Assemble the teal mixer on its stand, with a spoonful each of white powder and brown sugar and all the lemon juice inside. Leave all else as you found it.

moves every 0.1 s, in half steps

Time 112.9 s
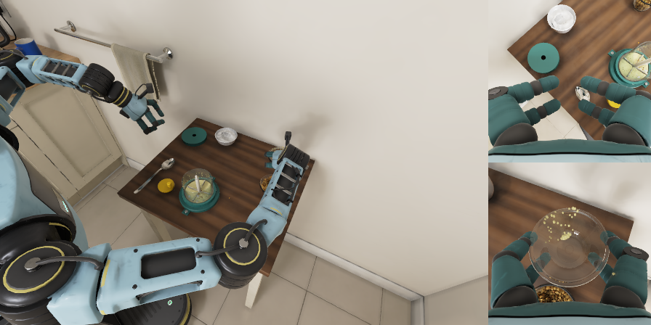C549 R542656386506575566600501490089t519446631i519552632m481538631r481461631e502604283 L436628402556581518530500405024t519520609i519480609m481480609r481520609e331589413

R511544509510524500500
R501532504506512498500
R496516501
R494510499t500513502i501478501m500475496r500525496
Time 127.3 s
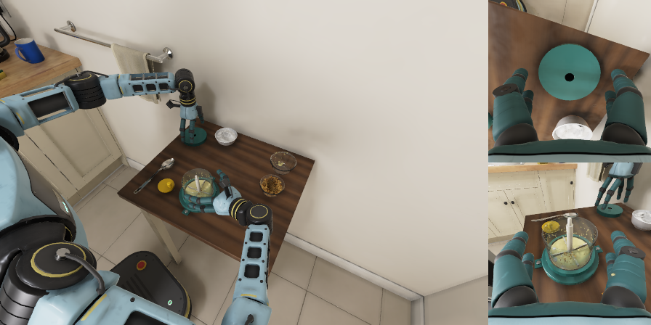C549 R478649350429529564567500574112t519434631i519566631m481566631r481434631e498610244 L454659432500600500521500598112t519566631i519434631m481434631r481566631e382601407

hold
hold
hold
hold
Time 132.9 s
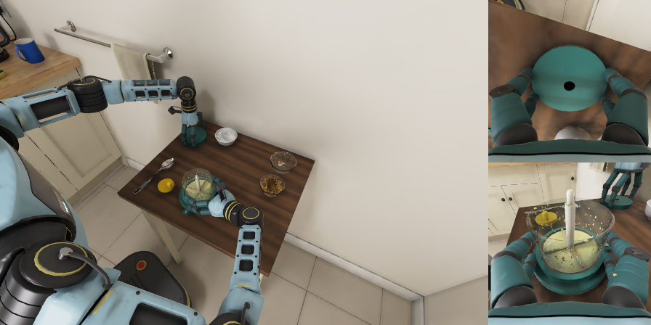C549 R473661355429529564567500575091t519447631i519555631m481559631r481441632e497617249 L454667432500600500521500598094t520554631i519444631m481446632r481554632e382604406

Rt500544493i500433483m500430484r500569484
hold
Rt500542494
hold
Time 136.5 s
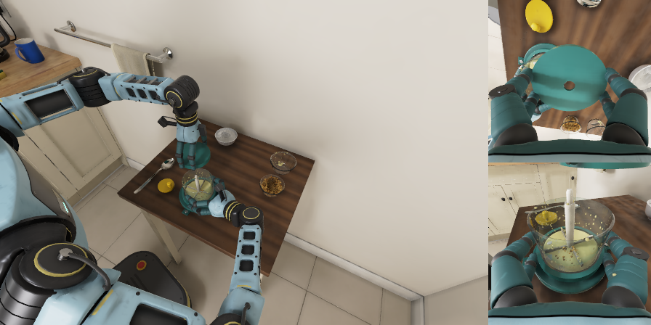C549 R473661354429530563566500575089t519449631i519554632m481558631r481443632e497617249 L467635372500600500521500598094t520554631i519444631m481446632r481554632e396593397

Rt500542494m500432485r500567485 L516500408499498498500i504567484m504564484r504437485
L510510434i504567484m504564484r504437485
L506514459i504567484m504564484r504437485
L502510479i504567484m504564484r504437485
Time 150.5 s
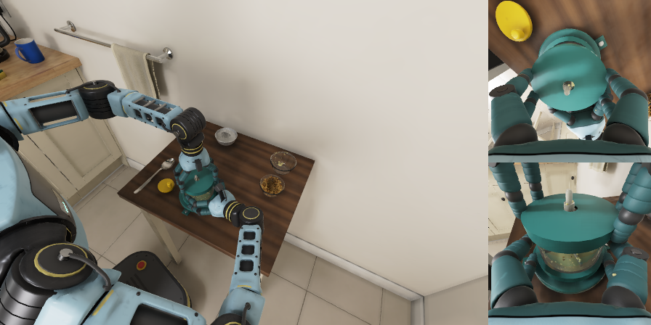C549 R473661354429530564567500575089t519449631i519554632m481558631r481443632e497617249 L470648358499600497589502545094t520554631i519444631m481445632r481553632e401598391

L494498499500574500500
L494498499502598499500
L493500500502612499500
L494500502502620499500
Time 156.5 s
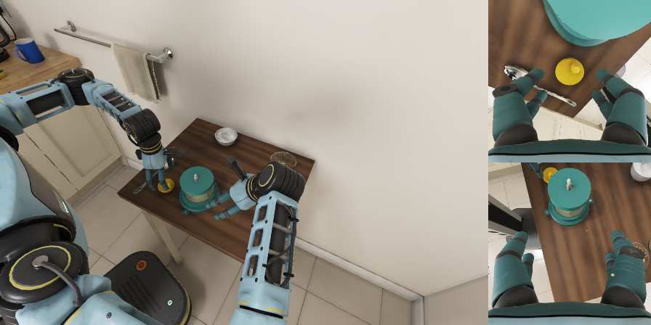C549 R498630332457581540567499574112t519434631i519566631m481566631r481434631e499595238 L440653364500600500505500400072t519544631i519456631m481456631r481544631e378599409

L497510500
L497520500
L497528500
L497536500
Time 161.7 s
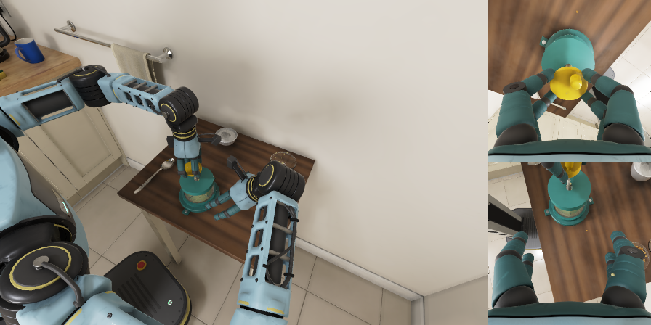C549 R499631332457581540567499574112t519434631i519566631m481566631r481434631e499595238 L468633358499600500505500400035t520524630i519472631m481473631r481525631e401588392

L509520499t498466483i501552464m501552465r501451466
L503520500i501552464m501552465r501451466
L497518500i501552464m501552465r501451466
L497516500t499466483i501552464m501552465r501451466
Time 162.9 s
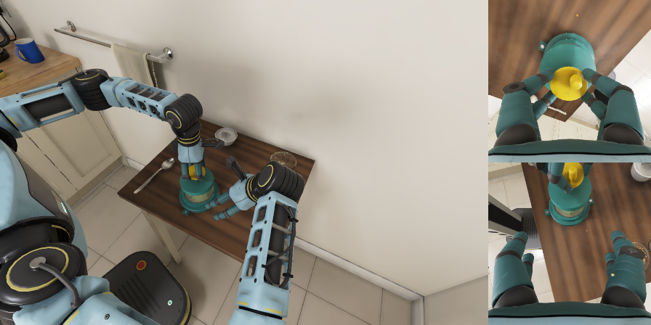C549 R498630332457581540567499574112t519434631i519566631m481566631r481434631e499596238 L470637358500600501505501400035t520524630i519473631m481473631r481524631e402590391

L504498499
L512490499
L519484499
L523482498
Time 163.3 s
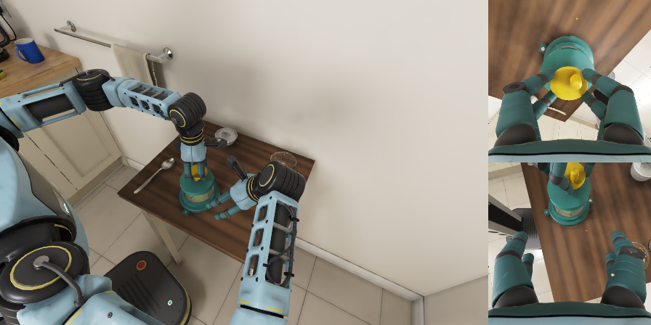C549 R499631332457581540567499574112t519434631i519566631m481566631r481434631e499596238 L472636358499600500505500400035t520524630i519473631m481473631r481525631e403589389

L524484495
L520490498
L514494500
L507496500
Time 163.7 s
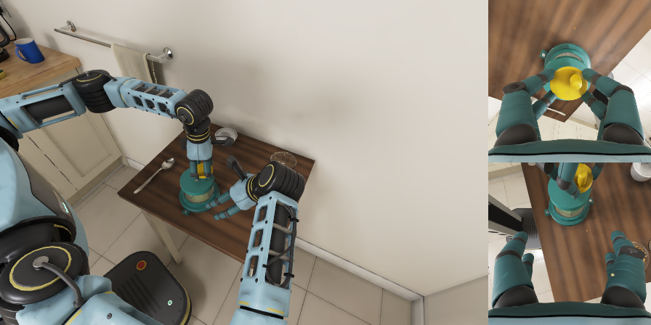C549 R498630332457581540567499574112t519434631i519566631m481566631r481434631e499595238 L477634357499600500505500400035t520524630i519473631m481473631r481525631e406588385

hold
hold
hold
L491498501
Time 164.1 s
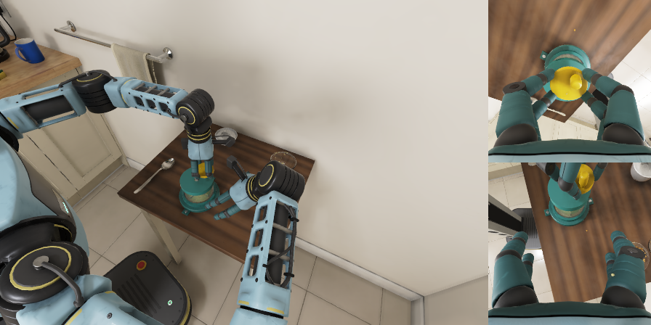C549 R498630332457581540567499574112t519434631i519566631m481566631r481434631e499595238 L477634357499600500505500400035t520524630i519473631m481473631r481525631e406587385

L487498502503500500500
L475498503
L468498503
L465500503
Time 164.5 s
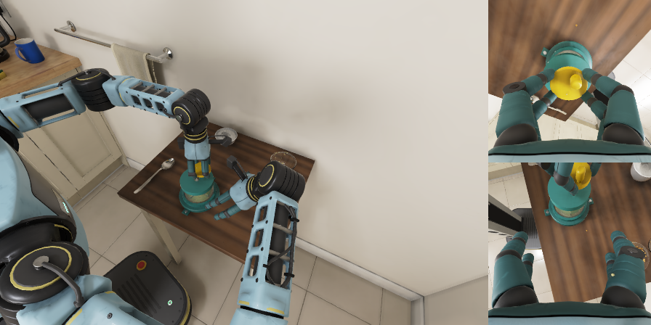C549 R499630332457581540567499574112t519434631i519566631m481566631r481434631e499595238 L474634358499600502505502400035t520524630i519473631m481473631r481525631e404587388

L466504504
L475510503501500502500
L484516502
L493518500
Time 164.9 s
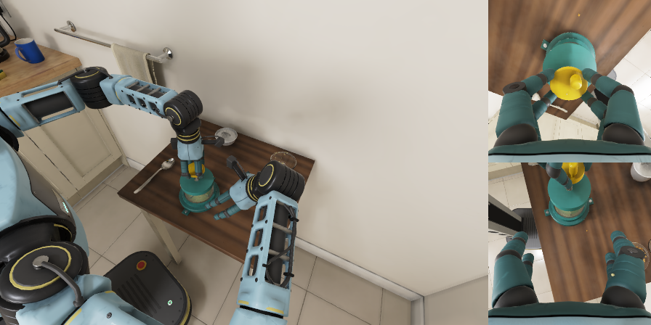C549 R498630332457581540567499574112t519434631i519566631m481566631r481434631e499595238 L470635358499600502505502400035t520524630i519473631m481473631r481525631e402588391

L496518501
L497516500
L496514501
L497512500
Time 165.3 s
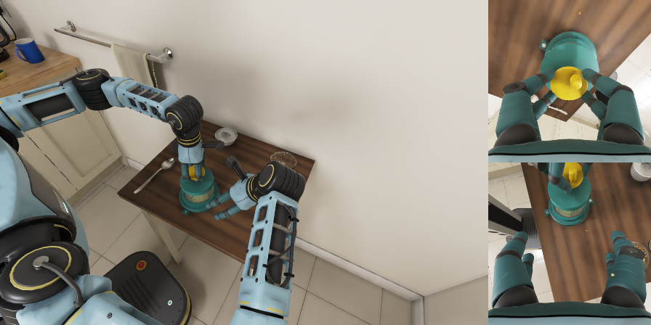C549 R499630332457581540567499574112t519434631i519566631m481566631r481434631e499595238 L470638358498600502505502400035t520524630i519473631m481473631r481525631e402590391

L497508500
L497504500
hold
hold
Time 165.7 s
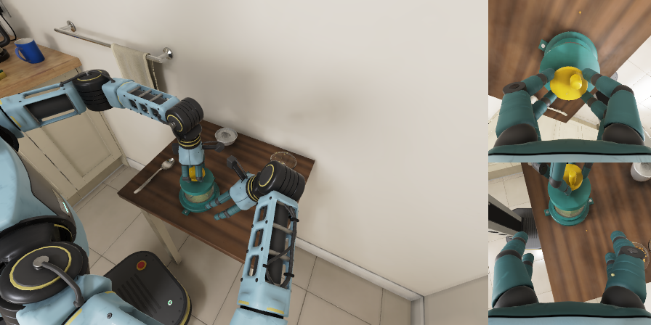C549 R499630332457581540567499574112t519434631i519566631m481566631r481434631e499595238 L470640358498600502505502400035t520524630i519473631m481473631r481525631e402590391

hold
L497500500
L497504500
L497508500
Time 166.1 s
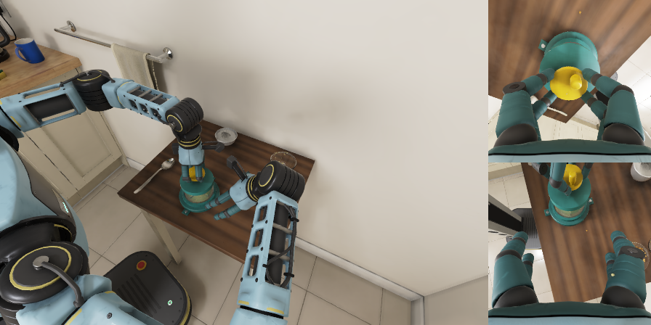C549 R498630332457581540567499574112t519434631i519566631m481566631r481434631e499595238 L470640358499600502505502400035t520524630i519473631m481473631r481524631e402590391

L497512500
L497518500
L497524500
L497528500
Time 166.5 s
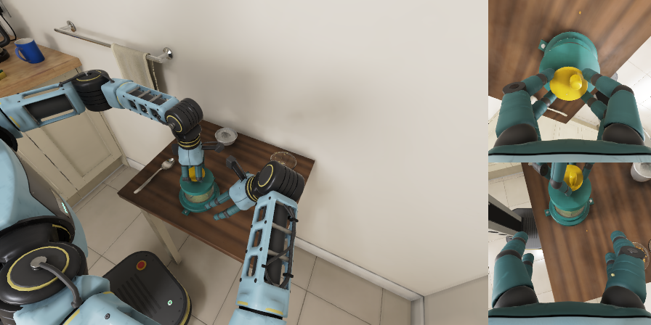C549 R498630332457581540567499574112t519434631i519566631m481566631r481434631e499595238 L469640358499600502505502400035t520524630i519472631m481473631r481524631e402591391

L497532500
L497532500
hold
L498534501
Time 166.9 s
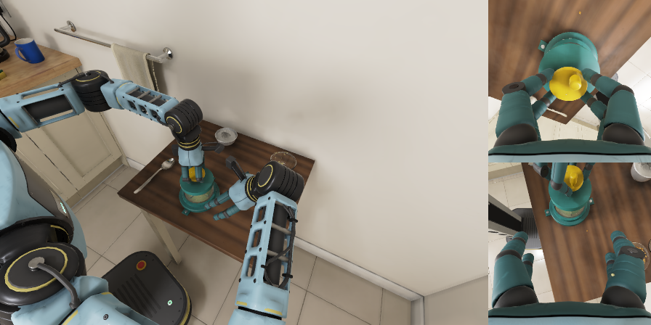C549 R498630332457581540567499574112t519434631i519566631m481566631r481434631e499595238 L470640358499600503505503400035t520523629i519472631m481472631r481524630e402591391

hold
hold
L497530502
L497526502
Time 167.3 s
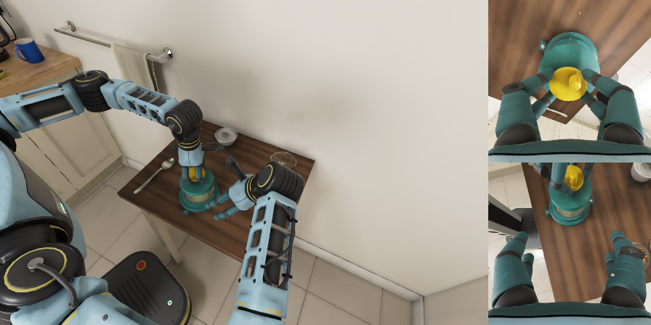C549 R498630332457581540567499574112t519434631i519566631m481566631r481434631e499596238 L470640358499600503505503400035t520523629i519472631m481472631r481523630e402591391

L497520502
L497512502
L497504502
L496496501
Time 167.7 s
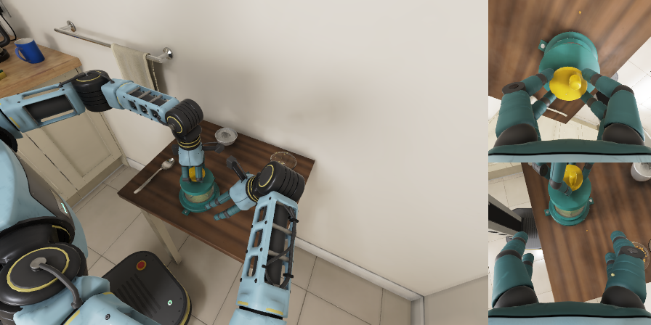C549 R498631332457581540567499574112t519434631i519566631m481566631r481434631e499596239 L470640358499600503505503400035t520523629i519472631m481472631r481524630e402591391

L496494501
L497492500
L497492500
hold
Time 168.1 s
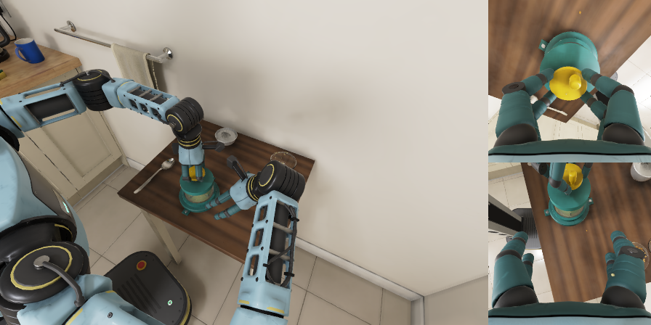C549 R499630332457581540567499574112t519434631i519566631m481566631r481434631e499595238 L470639358498600502505502400035t520523629i519472631m481472631r481524630e402590391

hold
hold
hold
hold
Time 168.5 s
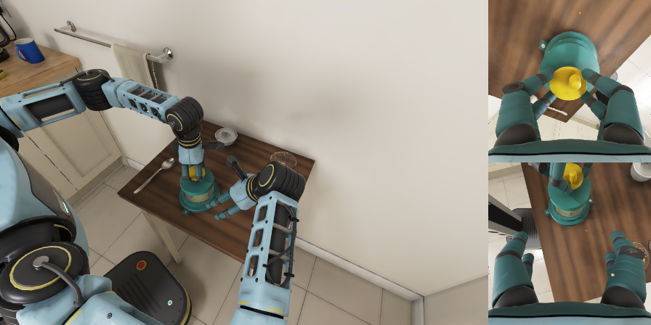C549 R499630332457581540567499574112t519434631i519566631m481566631r481434631e499595238 L470639358498600502505502400035t520523629i519472631m481472631r481524630e402590391

hold
hold
hold
L497500500
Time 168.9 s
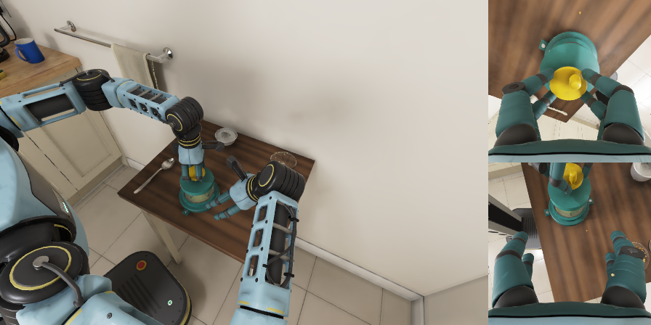C549 R498630332457581540567499574112t519434631i519566631m481566631r481434631e499595238 L470639358498600502505502400035t520523629i519472631m481472631r481524630e402590391

L497502500
L497504500
L497506500
L497506500
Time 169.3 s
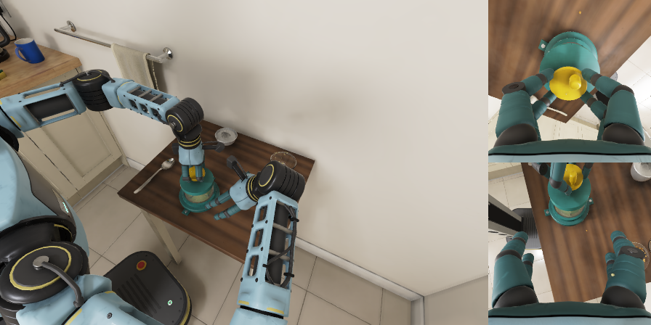C549 R498630332457581540567499574112t519434631i519566631m481566631r481434631e499595238 L470640358498600502505502400035t520523629i519472631m481472631r481524630e402590391

Lt499474489i500543478m500543478r500460478
L496504501t500491497i500517495m500516495r500485495
Lt500501500i500499500m500499500r500501500
Lt500503500i500497500m500497500r500503500
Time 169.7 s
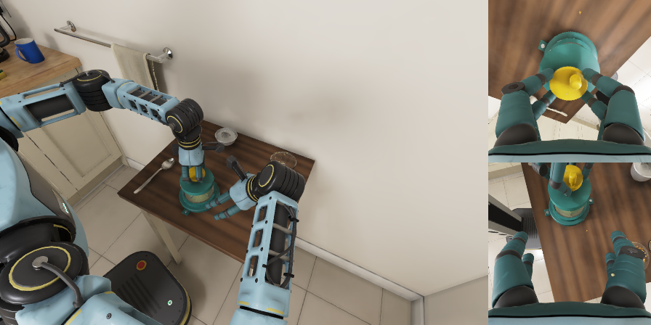C549 R498630332457581540567499574112t519434631i519566631m481566631r481434631e499595238 L470640358499600502505502400038t520525629i519471631m481471631r481525631e402591391

Lt500504500i500495500m500495500r500504500
Lt499518501i500484500m500483500r500518500
Lt499521501i500482499m500481500r500521500
Lt498516501i500489500m500489500r500516500
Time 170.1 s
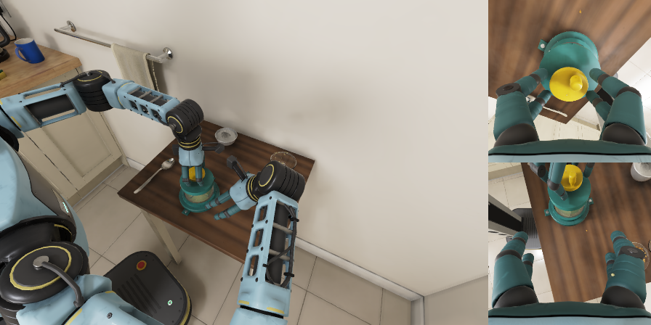C549 R499631332457581540567499574112t519434631i519566631m481566631r481434631e499595238 L469641358498600502505502400065t520539631i519459632m481459631r481538631e402591391

Lt499505501i500497500m500497500r500506500
Lt499499500
L497498500t500498500
L497490500i500501500r500499500
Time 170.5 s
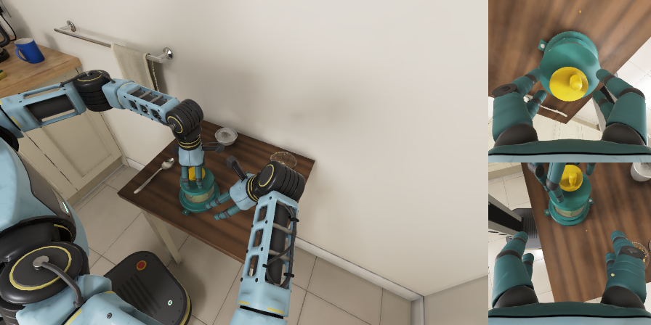C549 R498630332457581540567499574112t519434631i519566631m481566631r481434631e499595238 L469641358498600502505502400073t519544631i519455631m481455631r481545631e402591391

L497480500
L496464501
L493452505502500499500t500506500i500494500m500494500r500506500
L484440516504500495500t500518500i500482500m500483500r500518500
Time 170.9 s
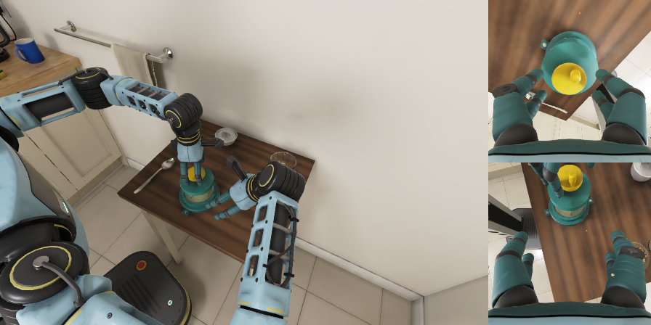C549 R499630332457581540567499574112t519434631i519566631m481566631r481434631e499595238 L469635359499600502505502400074t519545631i519455631m481455631r481545631e401588391

L474436528509500491500t500518501i500479500m500479500r500521500
L457438547514500488500t500516500
L445446564517500486500
L435452575520500483500
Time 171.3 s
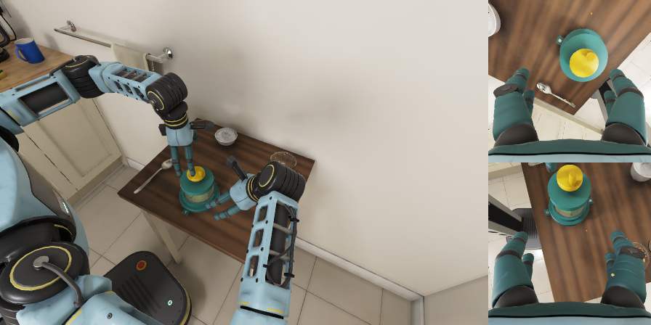C549 R499630332456581540567499574112t519434631i519566631m481566631r481434631e499595238 L464625366506599509505509401112t519565631i519435631m481435631r481565631e394583398

L432456580522498482500
L435460575520498483500
L443468565517500486500
L456476548512500489500
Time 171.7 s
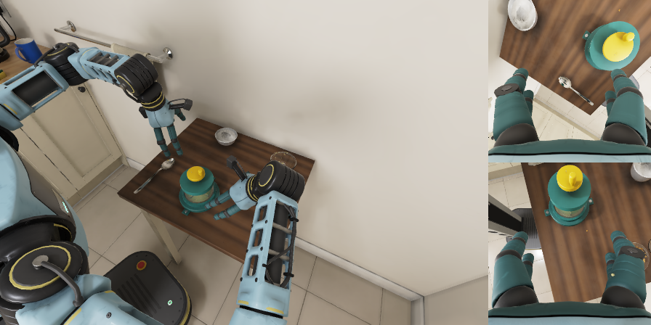C549 R498630332457581540567499574112t519434631i519566631m481566631r481434631e498595238 L453618379516596521507520402112t519566631i519434631m481434631r481566631e380580407

L470484534510500493500
L484490519
L491496509
hold
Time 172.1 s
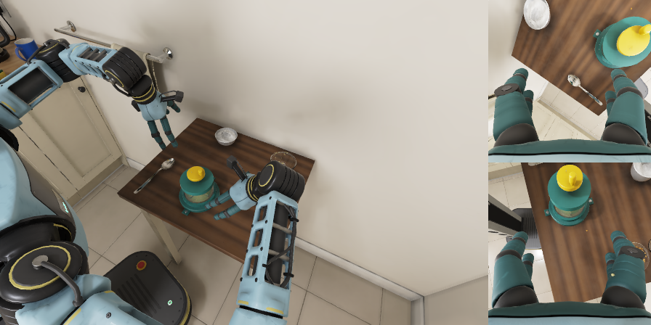C549 R498630332457581540567499574112t519434631i519566631m481566631r481434631e498595238 L450615384520595525508524403112t519566631i519434631m481434631r481566631e375579409

hold
hold
hold
hold
